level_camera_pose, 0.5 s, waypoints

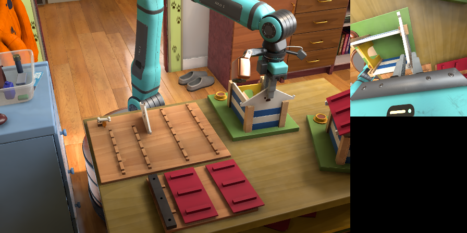R 294 680 1135, 0 100 0, 24 0 -97, 17. Camera 839, 0 56 83, 100 1 0
R573670534500600500524500403017

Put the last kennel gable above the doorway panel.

R572652534500600500527500404017
